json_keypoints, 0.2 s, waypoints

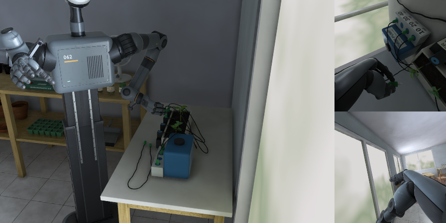R 504 -206 637, 72 51 -47, 69 -58 44, 96, tips 17 -13 122, 29 106 123, 6 107 125, -18 107 121. L 89 413 232, 3 94 -33, -99 6 9, 0, tips 16 -36 123, 25 -59 124, 6 -45 64, -14 -43 56. Base. Camera 1576 -243 997, -82 37 -43, 41 91 1
{"right": {"points": [417.6, -267.1, 693.3, 464.2, -173.0, 611.2, 544.3, -240.0, 661.9], "thumb": [16.8, -12.7, 121.9], "index": [29.1, 106.0, 123.5], "middle": [5.6, 107.0, 124.6], "ring": [-18.0, 106.8, 121.1]}, "left": {"points": [85.6, 299.3, 271.8, 79.1, 413.3, 233.4, 99.0, 412.0, 231.6], "thumb": [15.9, -36.3, 122.9], "index": [24.6, -58.6, 124.0], "middle": [5.6, -44.9, 63.8], "ring": [-13.5, -42.7, 56.3]}, "base": [0.0, 0.0, 0.000]}

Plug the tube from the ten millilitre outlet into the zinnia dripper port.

{"right": {"points": [417.7, -267.4, 693.2, 464.3, -173.3, 611.1, 544.3, -240.2, 661.8]}, "left": {"points": [33.0, 307.2, 266.6, 40.6, 417.5, 218.9, 60.3, 414.0, 218.2], "thumb": [21.5, -53.8, 116.8], "index": [23.6, -42.6, 117.1], "middle": [5.6, -44.4, 64.0], "ring": [-13.4, -42.5, 56.6]}}
